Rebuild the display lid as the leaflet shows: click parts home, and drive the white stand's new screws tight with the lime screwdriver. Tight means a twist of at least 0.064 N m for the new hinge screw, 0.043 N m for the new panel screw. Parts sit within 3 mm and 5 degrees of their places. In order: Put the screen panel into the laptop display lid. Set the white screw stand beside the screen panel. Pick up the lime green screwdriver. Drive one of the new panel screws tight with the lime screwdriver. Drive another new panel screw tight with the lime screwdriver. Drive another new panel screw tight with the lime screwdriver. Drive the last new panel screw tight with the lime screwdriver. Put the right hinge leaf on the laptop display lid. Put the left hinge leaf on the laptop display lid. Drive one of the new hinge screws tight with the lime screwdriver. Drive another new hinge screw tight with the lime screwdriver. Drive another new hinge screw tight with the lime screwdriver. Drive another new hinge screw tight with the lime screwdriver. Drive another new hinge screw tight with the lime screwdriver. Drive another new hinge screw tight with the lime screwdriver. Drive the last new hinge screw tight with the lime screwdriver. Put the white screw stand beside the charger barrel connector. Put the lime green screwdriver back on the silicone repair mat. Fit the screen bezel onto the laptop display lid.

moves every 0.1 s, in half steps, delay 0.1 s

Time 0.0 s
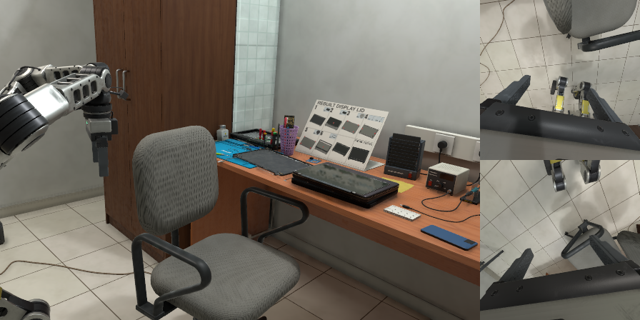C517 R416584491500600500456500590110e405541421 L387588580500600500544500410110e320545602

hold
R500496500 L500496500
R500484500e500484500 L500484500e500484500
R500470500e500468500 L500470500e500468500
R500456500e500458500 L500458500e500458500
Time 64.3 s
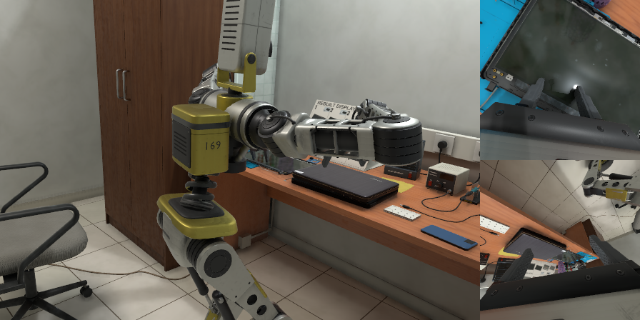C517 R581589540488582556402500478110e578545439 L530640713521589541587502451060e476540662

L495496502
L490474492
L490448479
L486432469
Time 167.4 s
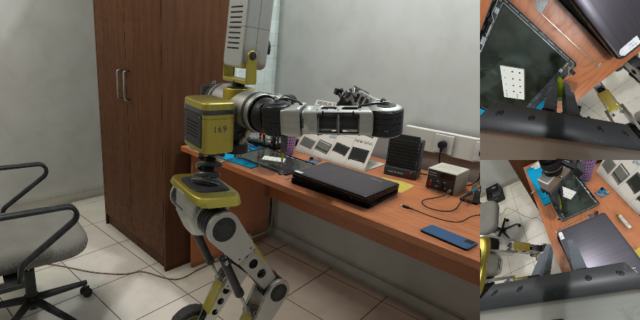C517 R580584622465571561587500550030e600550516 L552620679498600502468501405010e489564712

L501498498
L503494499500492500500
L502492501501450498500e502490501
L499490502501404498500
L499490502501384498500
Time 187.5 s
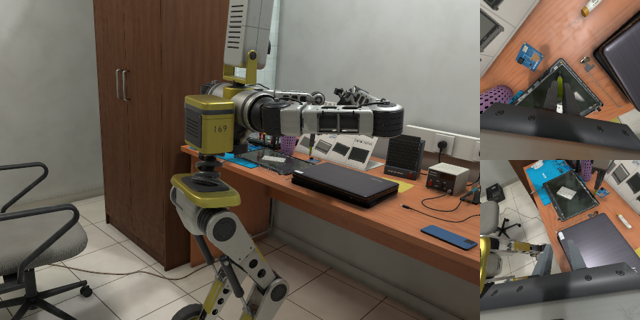C517 R580584622465571561587500550030e600550516 L588619708498600502479501402010e517563700

L508498513
L505500508
L505500504
L501500503
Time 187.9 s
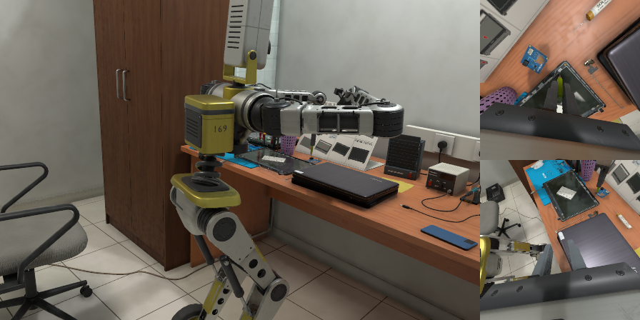C517 R580584622465571561587500550030e600550516 L589618710498600502478501402010e519562699

hold
hold
hold
L500502500
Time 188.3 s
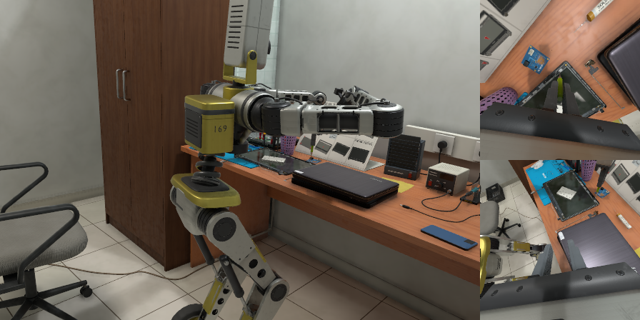C517 R580584622465571561587500550030e600550516 L589618710498600502479501402010e519562699

hold
hold
hold
hold
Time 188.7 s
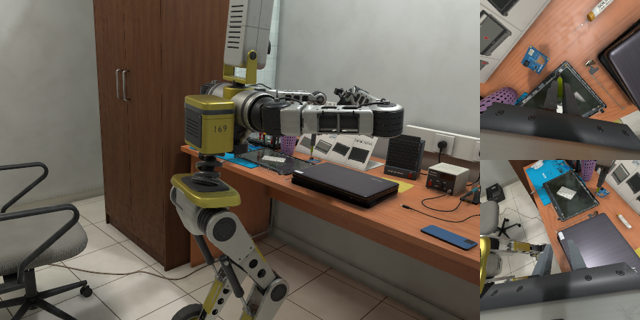C517 R580584622465571561587500550030e600550516 L589619710498600502479501402010e519563699

L499500497
L497498497
L498498499
L501500503
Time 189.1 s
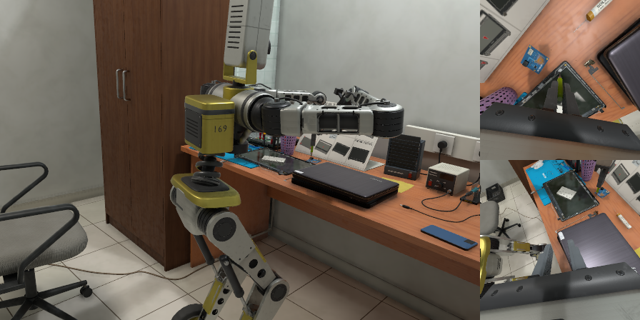C517 R580584622465571561587500550030e600550516 L589618710498600502479501402010e518563699

hold
L499500502
hold
L500500500
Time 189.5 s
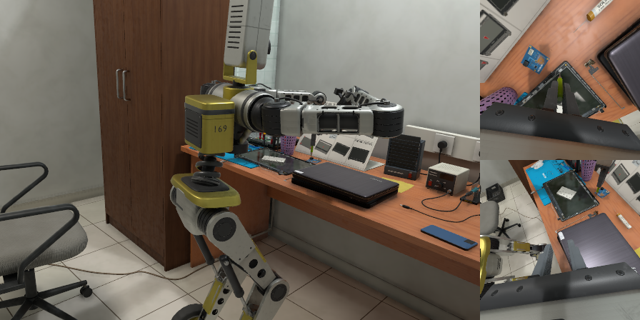C517 R580584622465571561587500550030e600550516 L589619710498600502479501402010e518563699

hold
hold
hold
hold
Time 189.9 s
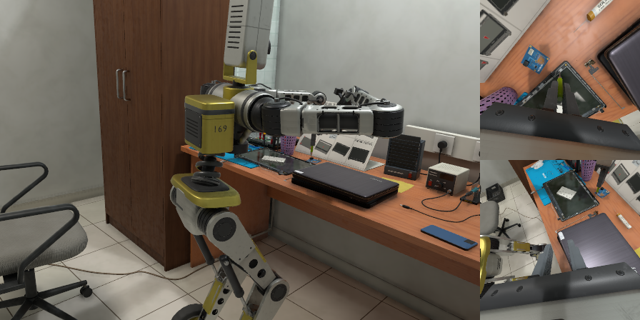C517 R580584622465571561587500550030e600550516 L589619710498600502479501402010e519563699

hold
L500502500
hold
L500502500
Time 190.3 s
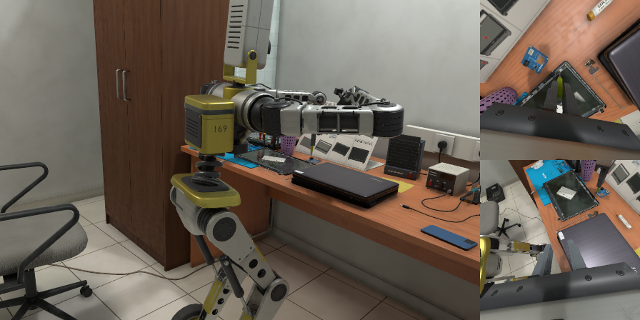C517 R580584622465571561587500550030e600550516 L589619710498600502479501402010e519563699

L500502500
hold
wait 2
L500496500
hold
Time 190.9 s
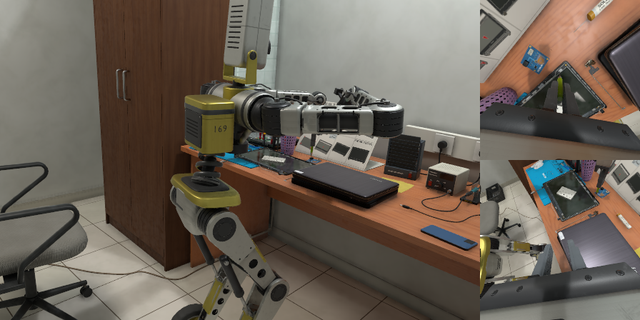C517 R580584622465571561587500550030e600550516 L589619710498600502479501402010e519563699

L500496500
hold
L500498500
hold
hold
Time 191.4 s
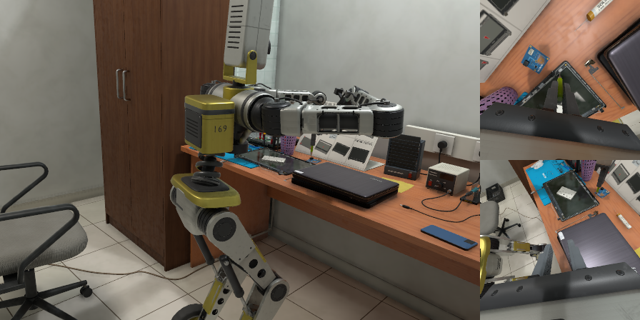C517 R580584622465571561587500550030e600550516 L589618710498600502479501402010e519562699

hold
L500502500500496500500
L500504500500492500500
L500506500500490500500
L500506500500492500500
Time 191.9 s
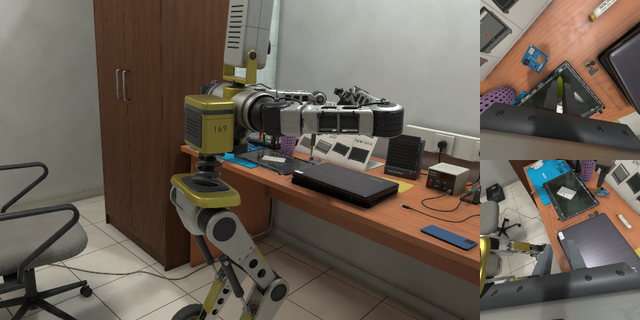C517 R580584622465571561587500550030e600550516 L589619710498600502483501401010e519563699

L500504500500494500500
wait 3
L500502500
hold
L500502500
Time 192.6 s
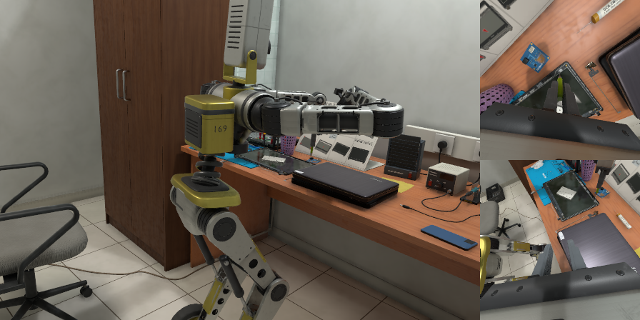C517 R580584622465571561587500550030e600550516 L589620710498600502486501401010e519563699

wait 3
L500500500
L500496500
L500482500
L500470500
L500466500
L500472500
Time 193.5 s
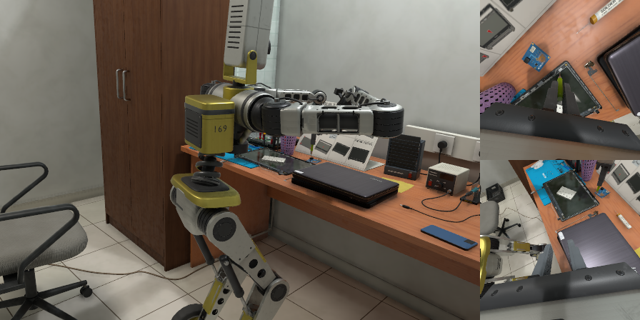C517 R580584622465571561587500550030e600550516 L589615710498600502486501401010e518561699

L500484500
hold
L500500500
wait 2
L500510500
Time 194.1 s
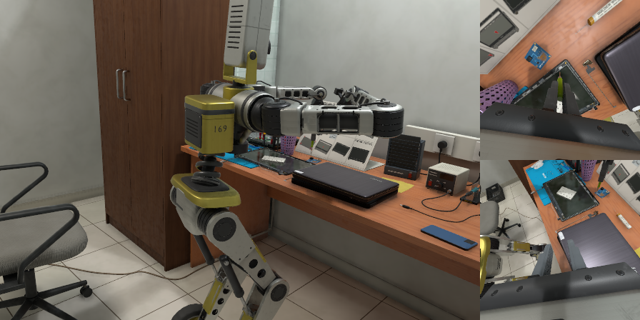C517 R580584622465571561587500550030e600550516 L589612710498600501486501401010e519560699

L502518501500502500500
L501526503
L501528503
L499522502
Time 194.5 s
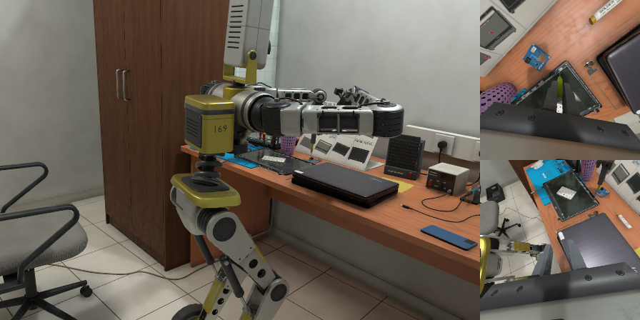C517 R580584622465571561587500550030e600550516 L589617711498600501485501401010e519562699

L500514500
L500508500
L500506500
hold
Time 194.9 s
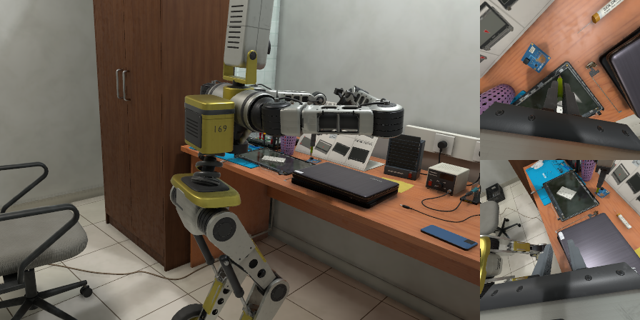C517 R580584622465571561587500550030e600550516 L589620711498600502485501401010e519563699

hold
hold
hold
L501504498
hold
L500506500
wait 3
L500506500498550499500
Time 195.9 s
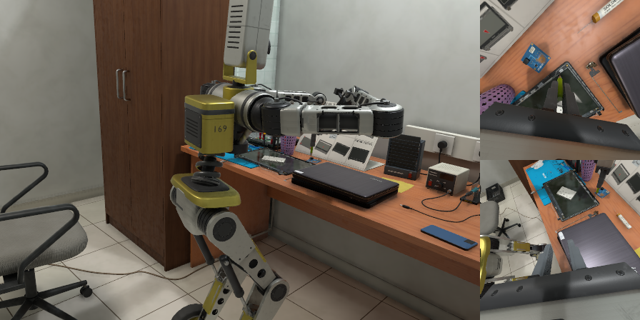C517 R580584622465571561587500550030e600550516 L589620711498600502485502401010e519563699

L500504500497600501500
L500504500497620501500
L502504501497622501500
L502504501497622501500
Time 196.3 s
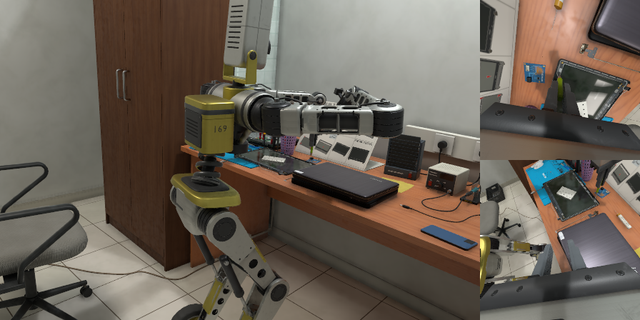C517 R580584622465571561587500550030e600550516 L589620711498600502418499442010e519563699

L502504501497620501500
L502504501497620501500
L502504501497622501500
L502504501497622501500
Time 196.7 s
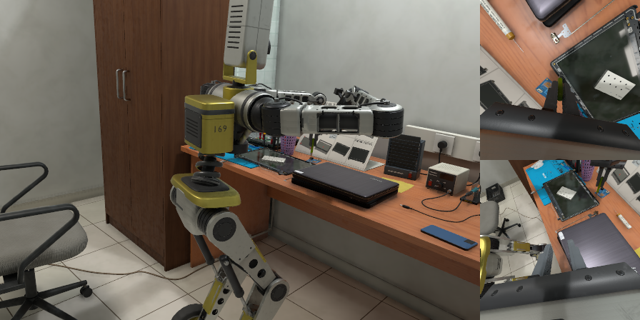C517 R580584622465571561587500550030e600550516 L589620711498600502404497528010e519562699

L500504500497620501500
L500504500497620501500
L500504500497620503500
L500504500497620503500
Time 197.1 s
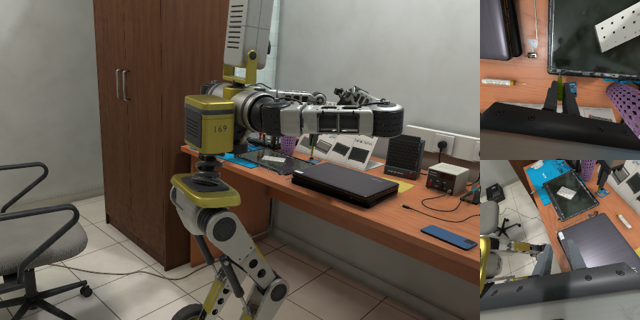C517 R580584622465571561587500550030e600550516 L589620711498600502462497593010e519562699

L500504500497622503500
L500504500497622503500
L499504497497620503500
L499504497497620503500
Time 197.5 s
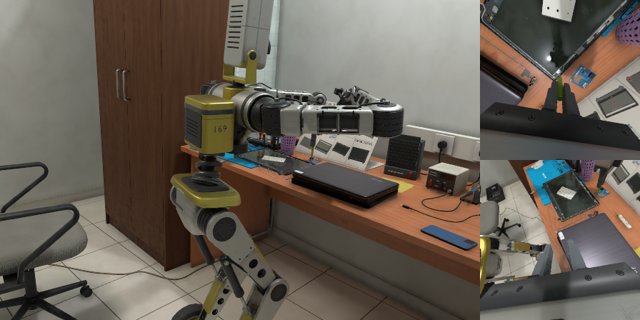C517 R580584622465571561587500550030e600550516 L589620711499600503549498587010e519562699

L498504499496620505500
L497504501496620505500
L497504501497620503500
L497504501497622503500
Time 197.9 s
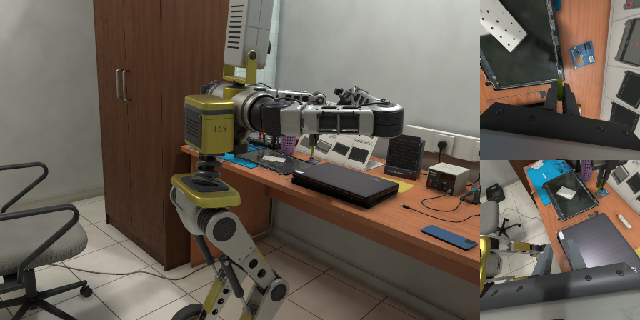C517 R580584622465571561587500550030e600550516 L589620711499600502599501516010e519562699

L497504501499622504500
L497504501499620504500
L497504501499620504500
L497504503499620504500
